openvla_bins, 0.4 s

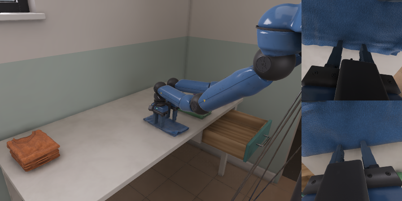R 129 108 1392, -2 92 40, -69 -30 66, 43. L 49 136 1322, -3 92 40, 69 31 -66, 43. Base. Camera 1484, 2 -92 -40

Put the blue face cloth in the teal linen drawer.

127 128 128 128 128 128 116 128 128 128 128 128 128 116 128 128 128
